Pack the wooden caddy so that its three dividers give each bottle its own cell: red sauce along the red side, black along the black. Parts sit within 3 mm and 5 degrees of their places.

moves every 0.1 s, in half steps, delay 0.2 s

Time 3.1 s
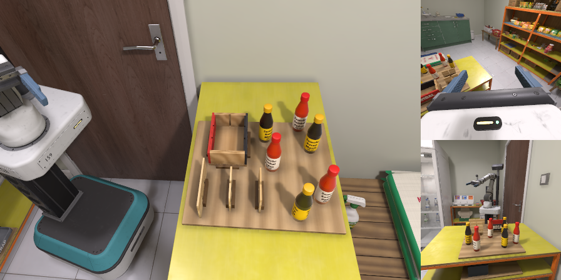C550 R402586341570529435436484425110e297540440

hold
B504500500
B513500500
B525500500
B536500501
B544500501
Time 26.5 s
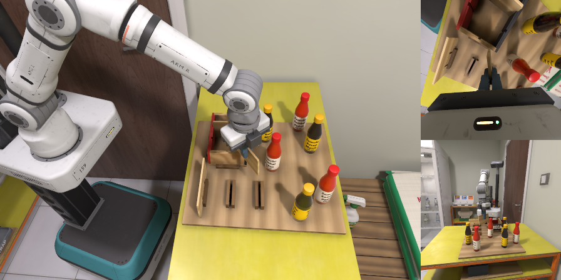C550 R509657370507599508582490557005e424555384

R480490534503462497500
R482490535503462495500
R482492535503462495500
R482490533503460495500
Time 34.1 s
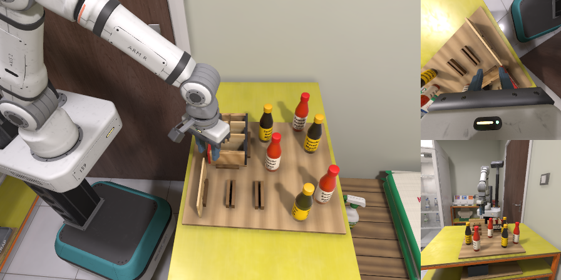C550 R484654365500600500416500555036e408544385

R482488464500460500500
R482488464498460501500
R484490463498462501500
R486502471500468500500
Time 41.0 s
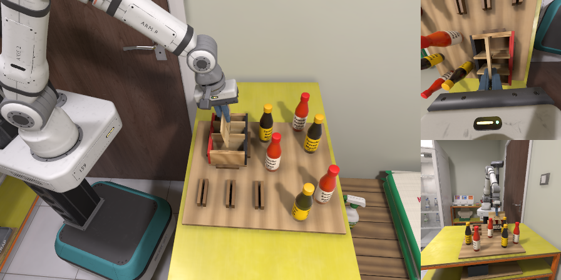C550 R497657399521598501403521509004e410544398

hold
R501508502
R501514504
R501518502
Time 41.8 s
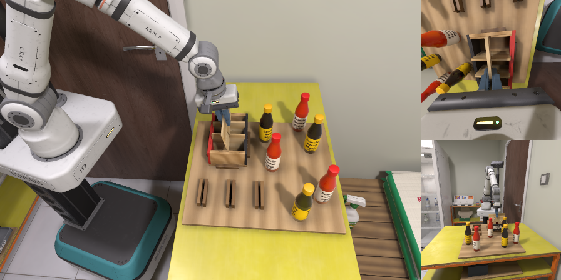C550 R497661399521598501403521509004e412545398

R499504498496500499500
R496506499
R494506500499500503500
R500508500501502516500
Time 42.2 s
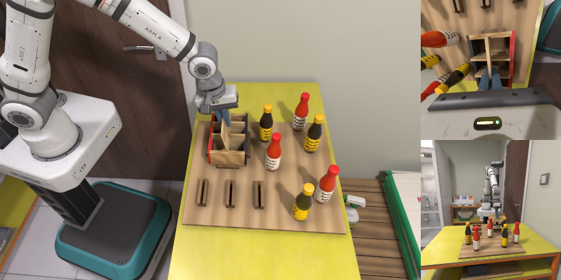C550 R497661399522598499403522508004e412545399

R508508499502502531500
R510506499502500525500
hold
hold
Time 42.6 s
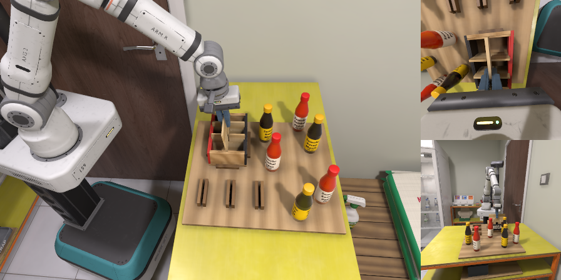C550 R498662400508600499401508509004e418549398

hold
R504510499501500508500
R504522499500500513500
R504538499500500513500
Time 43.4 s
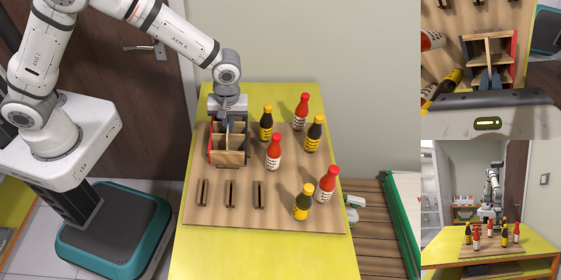C550 R499671399500600500400500509004e425555398

R499518498
hold
hold
R499502498500500500514
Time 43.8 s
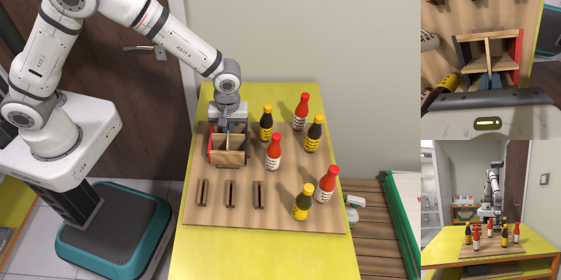C550 R499675399500600500400500509004e427556398

hold
hold
hold
hold
hold
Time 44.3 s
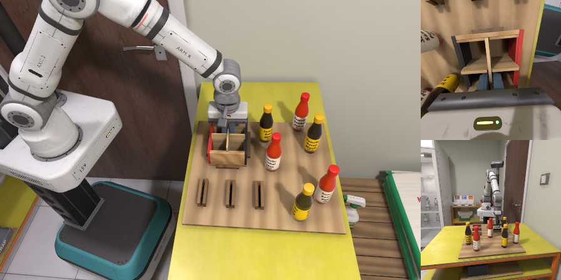C550 R499675399500600500400500509018e427556398

hold
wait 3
R500478500
R502458499500500500527
R507442496497492497500
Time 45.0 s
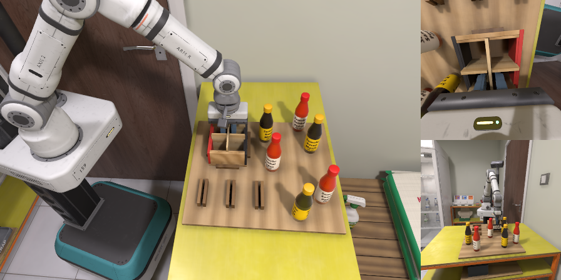C550 R499675399500600500400500509018e427556398

R513444489492484494500
R520454483487476494500
R525466479482470491500
R527474479480466490500
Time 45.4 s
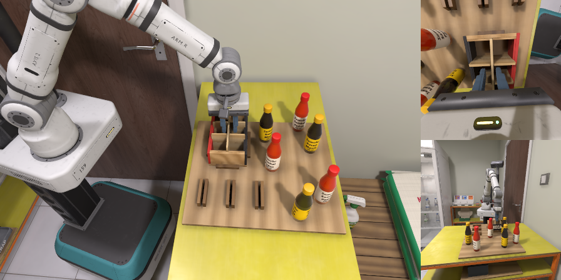C550 R501664398503600497400503501032e422552399

R529476478480464490500
R529476478482466489500
R529476478482466489500
R529474480480466490500
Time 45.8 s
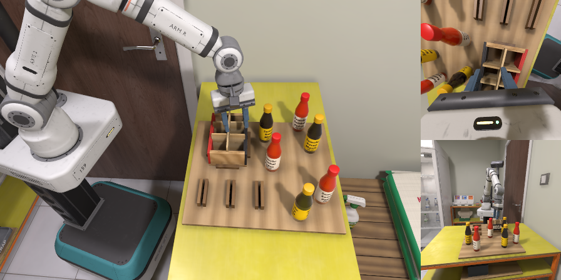C550 R506658393512598485403508477045e420551399

R529474480480466490500
R531474479482466489500
R529474478482466489500
R529474480480466490500
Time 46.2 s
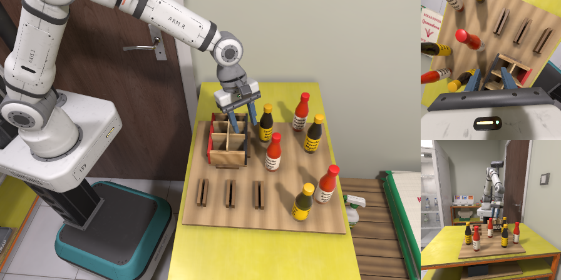C550 R513653389526594476414510450045e419549400

R529474480480466490500
R530474482482466489500
R529474480482466489500
R530474482482466489500
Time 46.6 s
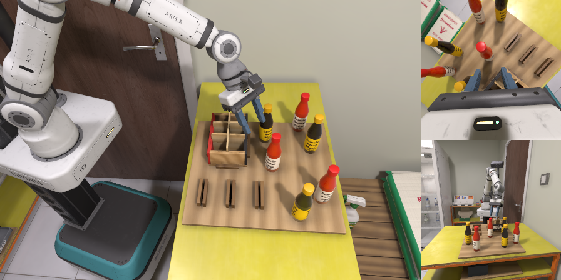C550 R518648385537588471427508432045e417548399

R528476482482466489500
R525480486484470490500
R517488488487476492500
R513500494492486494500
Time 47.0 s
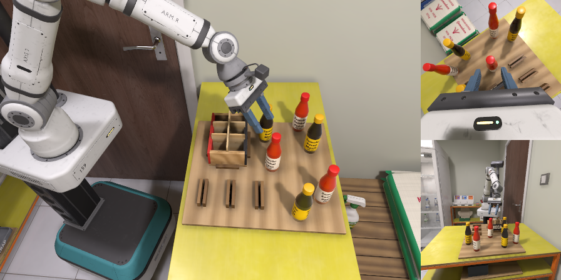C550 R524643381551581471447503415045e415547398

R507508496495494497500
hold
hold
R500500500
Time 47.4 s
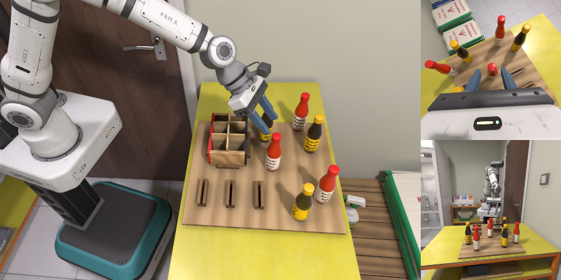C550 R527643380556578471455500411045e416547397

hold
hold
R505512496
R512524492500498500500
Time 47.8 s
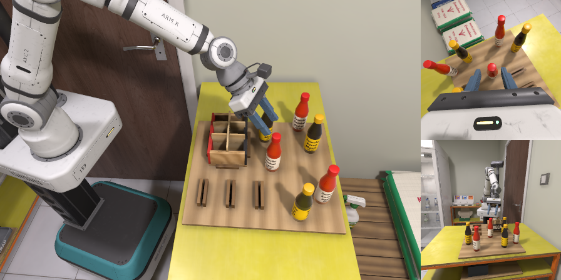C550 R527643380556578471454500411045e416547397

R521538487
R527542485
R523538486
R518530490
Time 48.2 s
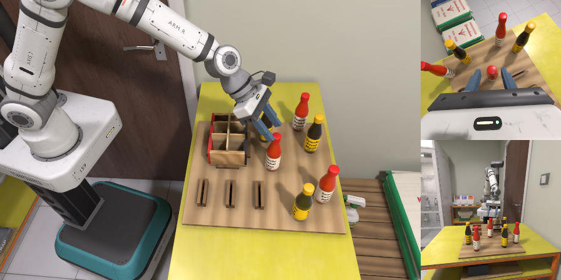C550 R531650378556578472455500411045e421551396

R511518494
R505512496
hold
hold
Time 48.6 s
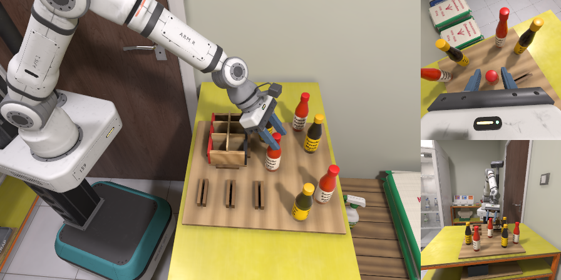C550 R533655376556578472455500411045e425554395

hold
R500500500500500500460
R500500500500500500460
R500500500500500500460
R500498500500500500465
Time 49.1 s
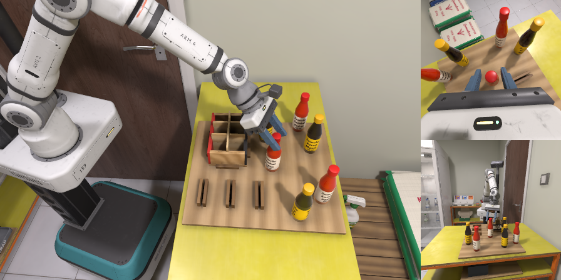C550 R533655376556578472455500411035e425555395

hold
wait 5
R498498501
hold
hold
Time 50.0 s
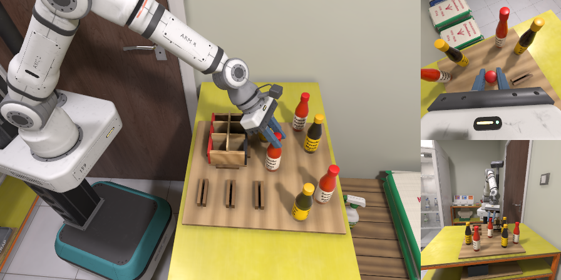C550 R533655376556578472455500411024e425555395

hold
R500478500
R498454501
R490426503
R479412507
R451418512500502500500
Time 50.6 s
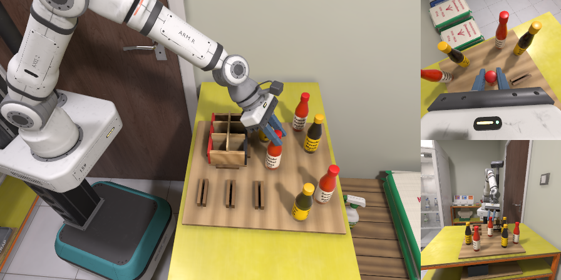C550 R533649376556578472455500411024e421551395

R422436519500504500500
R403456525500506500500
R397468525500506500500
R395474526500506500500
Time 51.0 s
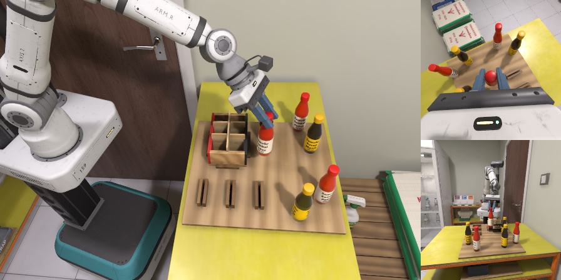C550 R522634379556578471454500411024e406542397

R399476525500506500500
R413480522
R432488518500504500500
R459502509
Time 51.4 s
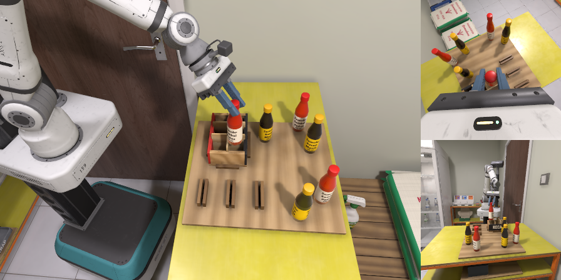C550 R501629384555578469450500413024e388535399

R480510504
R496510501501500502500
R500504500
hold
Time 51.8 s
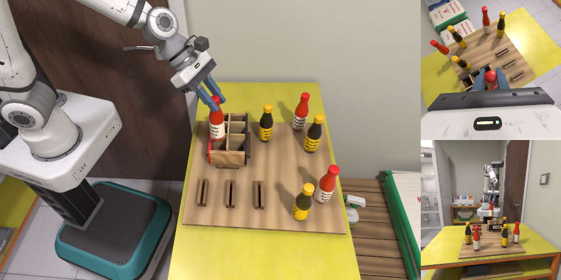C550 R494630386554578468449500414024e384533400

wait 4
R500500500
hold
hold
hold
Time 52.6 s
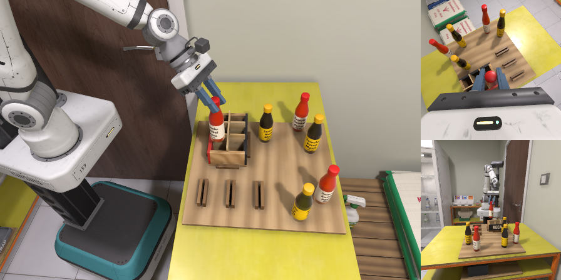C550 R494630386554578468449500414024e384534400

R501502504
R504506505501500497500
R503510503
R500510500500500500500
R500518500
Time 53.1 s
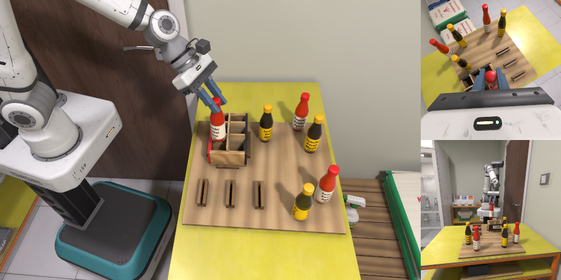C550 R494631386554578469449501414024e385534400

R501530502
R500546500
R498556501
R498560501
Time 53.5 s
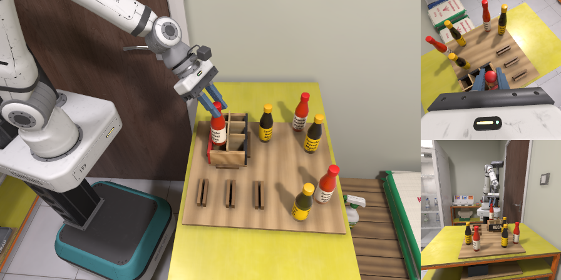C550 R494637386554578468449500414024e389535400

R498560501
R500546500
R498528501
R498512501
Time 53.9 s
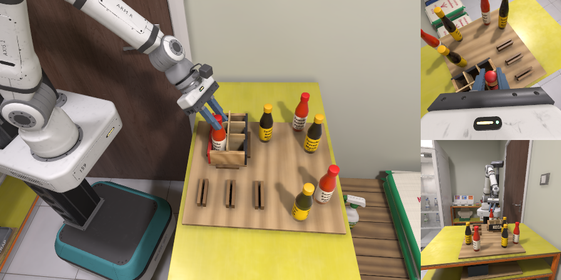C550 R494649386554578468449500414024e397538400

hold
hold
hold
R499502498
R499506498
